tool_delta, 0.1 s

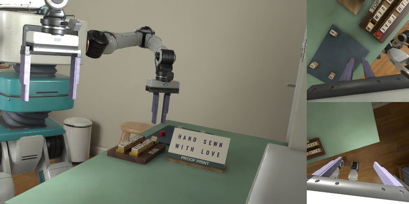R -262 191 1004, 0 100 0, -73 0 -68, 128. L 59 339 1493, 0 100 0, -92 0 -39, 30. Base. Camera 418, 2 17 98, 99 -11 0

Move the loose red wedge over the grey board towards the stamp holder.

R500500500 L479475507501500478500 B500500500
